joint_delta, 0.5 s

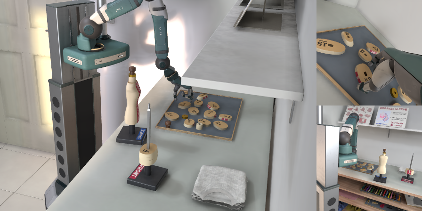R joints -39 51 124 -32 7, 415 316 42, -4 7 -100, 83 55 0, 41, tips 15 8 124, 15 85 125, 6 44 74. Torso joints 730. Base. Camera 1542 -1178 861, -60 68 -42, 74 67 3

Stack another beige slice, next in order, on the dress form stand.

R517535543357809499t500500499i500500500m500500500 B500500500
